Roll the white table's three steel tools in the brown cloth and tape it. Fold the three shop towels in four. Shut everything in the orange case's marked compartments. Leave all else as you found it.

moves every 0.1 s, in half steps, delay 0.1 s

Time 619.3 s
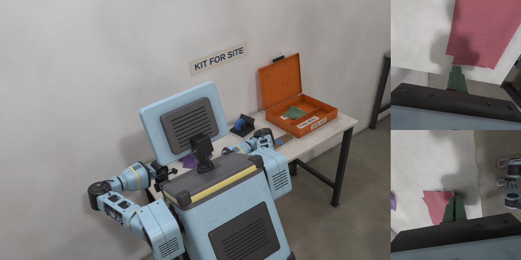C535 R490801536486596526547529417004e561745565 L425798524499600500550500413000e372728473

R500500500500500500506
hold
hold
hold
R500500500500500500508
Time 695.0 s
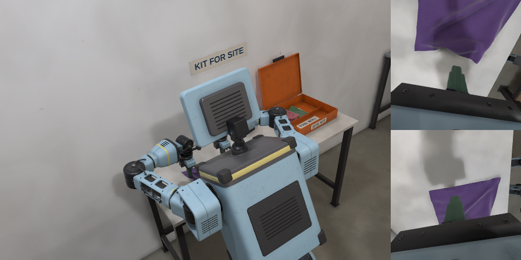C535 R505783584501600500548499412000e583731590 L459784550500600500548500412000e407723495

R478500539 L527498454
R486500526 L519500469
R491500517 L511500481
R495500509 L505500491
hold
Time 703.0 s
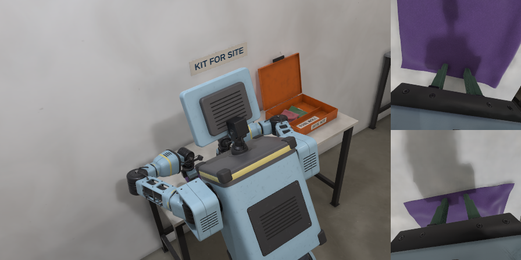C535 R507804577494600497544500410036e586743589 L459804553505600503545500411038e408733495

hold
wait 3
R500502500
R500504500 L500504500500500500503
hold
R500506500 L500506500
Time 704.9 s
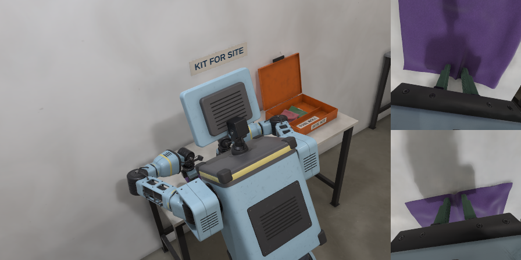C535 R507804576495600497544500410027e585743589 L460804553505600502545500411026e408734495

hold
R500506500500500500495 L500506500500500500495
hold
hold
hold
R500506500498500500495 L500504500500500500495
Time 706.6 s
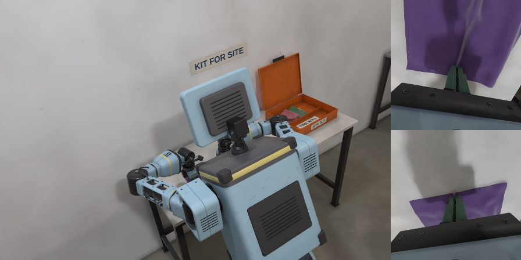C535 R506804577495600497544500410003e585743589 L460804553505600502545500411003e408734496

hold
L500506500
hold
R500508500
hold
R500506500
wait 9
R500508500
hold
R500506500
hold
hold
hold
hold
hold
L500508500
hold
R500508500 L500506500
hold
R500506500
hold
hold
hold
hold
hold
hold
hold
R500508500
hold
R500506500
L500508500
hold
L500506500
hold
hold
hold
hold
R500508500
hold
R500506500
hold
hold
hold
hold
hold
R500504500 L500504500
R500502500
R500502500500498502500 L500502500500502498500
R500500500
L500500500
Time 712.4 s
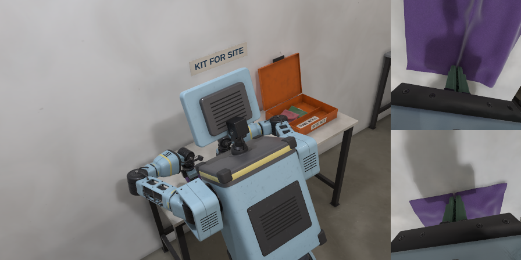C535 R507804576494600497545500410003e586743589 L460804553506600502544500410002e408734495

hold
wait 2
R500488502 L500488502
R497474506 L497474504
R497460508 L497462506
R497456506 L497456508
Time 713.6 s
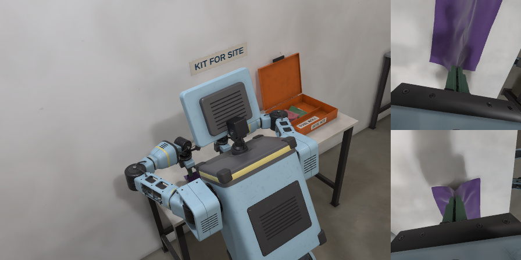C535 R504785581494600497545500410003e583733590 L457785558506600503544500410002e409724496

R482442540 L482444538
R479452543 L480452541
R477458547 L479460545
R479470543 L481470544
R482476540502500500500 L482476540
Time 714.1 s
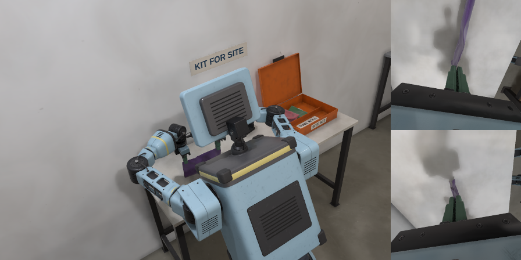C535 R498771592494600497544499410003e577727590 L452772569506600503544500410002e413719501

R488486528 L486484528
R491490519 L491490517
L497496508
R498498502
hold
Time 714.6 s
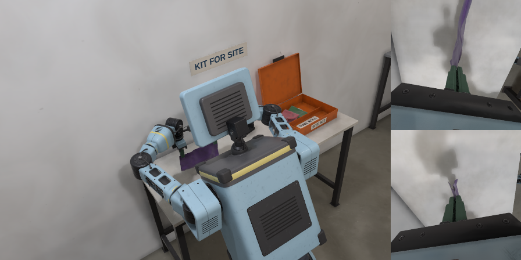C535 R496768598494600497545500410003e575726590 L449769574506600503544500410002e415718503

hold
hold
hold
hold
hold
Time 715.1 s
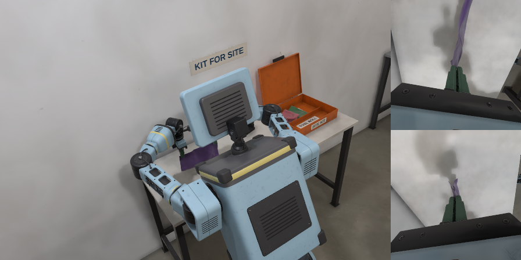C535 R496768598494600497544500410003e575726590 L449769574505600503544500410002e415718503

hold
hold
hold
hold
hold
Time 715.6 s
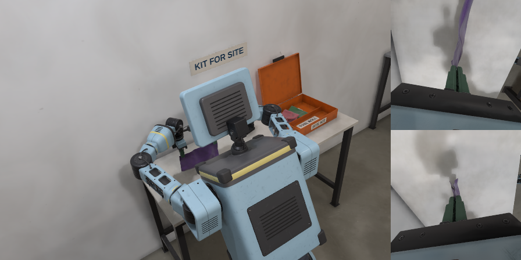C535 R496768598494600497544500410003e575726590 L449769574505600503544500410002e415718503

R497508508 L495508507
R494518515 L492518513
R493522517 L494522515
R496520514 L494520513
R499518506502500500500 L497518506502500500500
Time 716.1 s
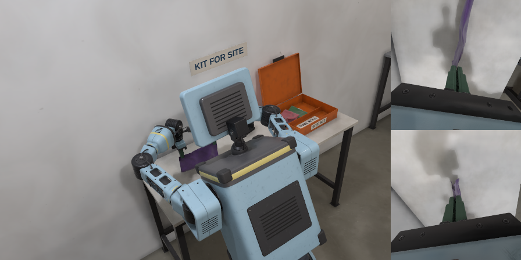C535 R495772601494600497544500410003e573727590 L448772577505600503544500410002e417720505

R500518498504500503500 L500516500504500501500
R503516492506500503500 L503516492506500503500
R508516487506500503500 L506516487506500503500
R512514477508500503500 L510514477508500503500e481496481
R515512470508500503500e526500502 L513512470508500503500
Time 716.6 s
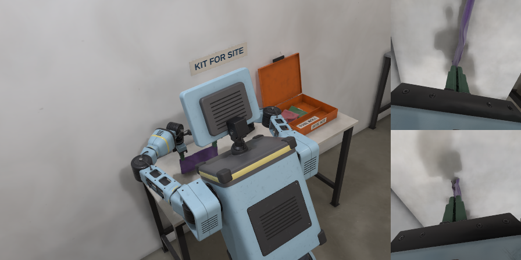C535 R495776599493600501545504411003e576729590 L448776576504600506544504410002e415722503

R518512462510500503500 L518510464510500503500
R519510458509500505500 L518512460511500506500
R521514457509500505500 L519514458511500506500
R520514459511500506500 L519514458512500504500
R520518459511500506500 L519516458511500506500
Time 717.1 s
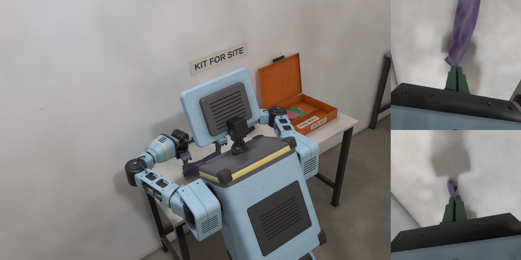C535 R500779590488599510544514411003e583730590 L453780566499599515543514411002e409721496

R520518459511500506500 L518518460511500506500
R520522459512500504500 L520520461511500506500
R518524460512500504500 L519524458511500506500
R518526460511500506500 L518526460511500506500
R518528460511500506500 L518528462512500504500
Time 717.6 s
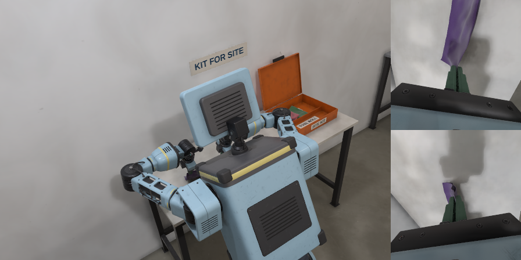C535 R506785578483596521543527414003e589734590 L459786554494596526542527413002e404724491

R518530462509500505500 L518530464512500504500
R517532466508500503500e502516498 L517532466511500506500e498514498
R517532468508500503500e500514498 L515532468509500505500e500514500
R515530470508500503500 L514528472508500503500e500516500
R512528474506500503500 L512526476506500503500
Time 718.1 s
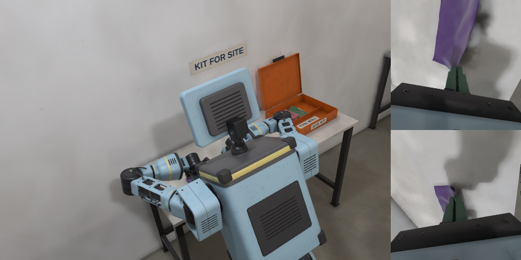C535 R510792569479593529542535416003e590738589 L463793545490593535541536416002e404727490

R512526477504500503500 L512526477504500503500
R512524477504500501500 L509524479504500501500
R509520481 L509522479
R507518483 L507518483502500500500
R506514487 L508514487
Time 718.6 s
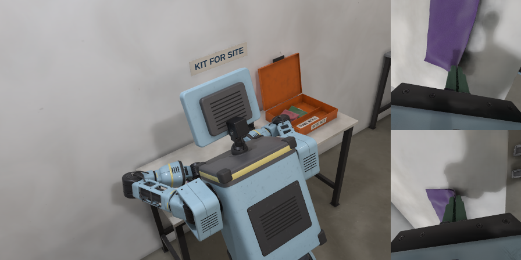C535 R513799563477592533541540418003e589743589 L466800539489592538540539417002e404733490

R505510491 L505510491
R503506494 L503506494
hold
R500500498
hold
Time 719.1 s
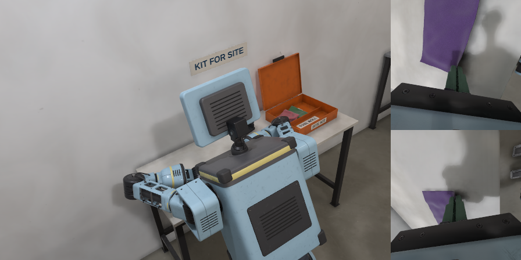C535 R515801561477592533541540418003e589745588 L468802537488592538540540417002e404735490

hold
R500500500500500502506 L500500500500500500514
L500500500500500500507
hold
hold
R500500500500500500508 L500500500500500500508
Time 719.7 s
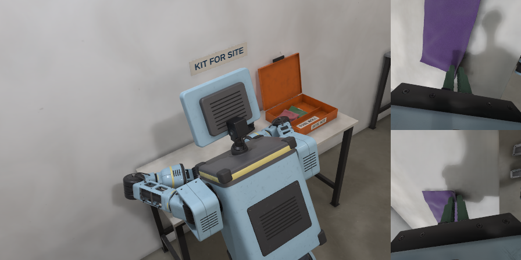C535 R515801560476592533541540418008e589745588 L468802537488592538540540417008e404735490

hold
hold
hold
R500500500500500500509 L500500500500500500508
hold
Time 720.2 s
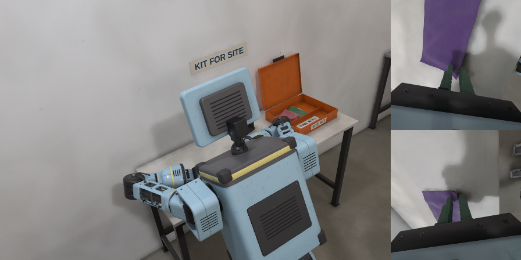C535 R515801560476592532541540418023e589745588 L468802537488592538540540417023e404735490

hold
hold
R500484498500500498503 L500490498
R503466494500500498507 L501482496500500500504
R501460492500498498500 L501480496
R499466496499494496500 L501480496
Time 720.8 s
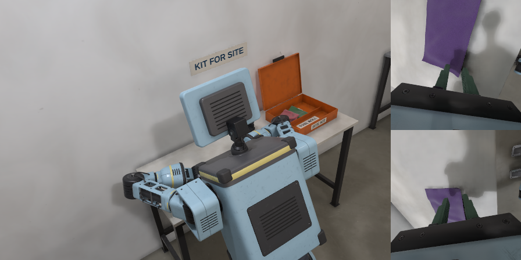C535 R515797560477592533541539418032e589744589 L468800536488592538540540417028e404734490

R492470499497486491500 L498480498
R488474502494482489503 L496480497498500500503
R483478505492476485500 L492480499496498499500
R481482507493472483500 L490480500
R481484507493472483500 L484478502494500499500
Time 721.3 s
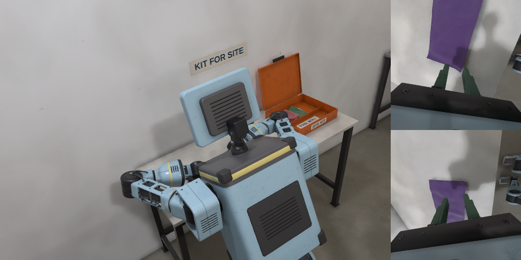C535 R511789560483596524560529426035e585736590 L466794536489592537541538417031e403729488

R481482507493472483503e477470503 L477478503492500499503e490472484
R480480509491472482500 L475478506490500498500
R480480509491472482500 L475478506490500498500
R480482509493472483500 L471478508490500498500
R481482507493472483500 L466476509488500498500
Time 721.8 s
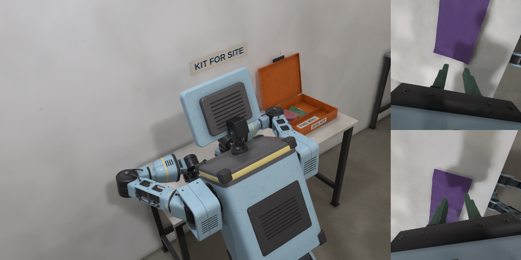C535 R507785562493599514580514441038e579731590 L461788537490595530542531415034e401724484

R481484507493472483500 L465478507488498498500
R481486507494470487503 L467478507488498498503
R479488505495468491500 L465478507488500498500
R477492503495468493500 L465478507488500496500
R476496500496468497500 L463478506488500496500
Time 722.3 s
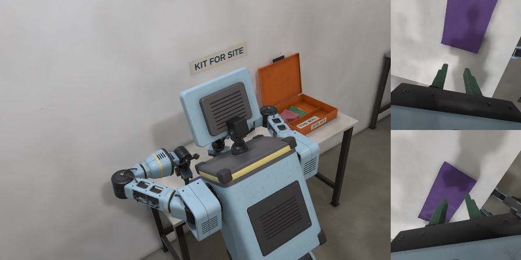C535 R501781564503600508595500468041e570727589 L450781539493598519543520412037e398720478

R476498500496468499500 L463478506488500496500
R476498500496466501500 L463480502490500498500
R476498500496466501500 L462480500490498498500
R476500498496466499500 L462482500490498497500
R476500498496466499500 L462482500490500497500
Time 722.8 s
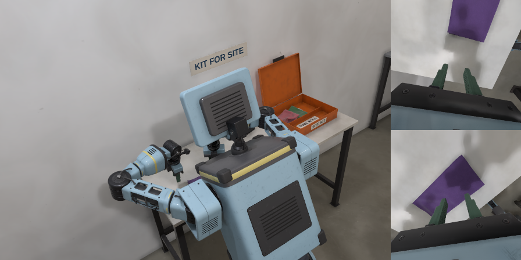C535 R494780563501600505600499500041e565728588 L440776540496599509544510411037e396718474

R476498498496466501500 L464484499490500497500
R476498498496466501500 L468486497492500497500
R476498498498466502500 L470488497494500497500
R476498498498466500500 L472488498494500497500e498488490
R478498499496470499500 L478490499494500497500e499490494
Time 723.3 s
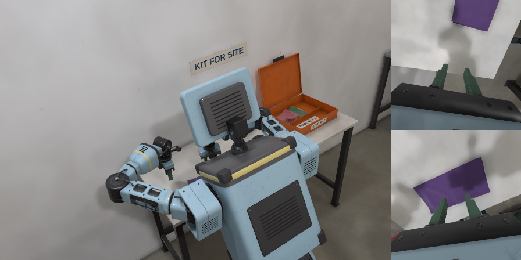C535 R488780563500600502596499528041e561728588 L432772539499600503544503410037e395717471

R482498499496476499500e484494496 L486494500496500499500
R486500500498482502500 L490496498498500500500
R492500501500488502500 L492496499498500500500
L494498499
hold
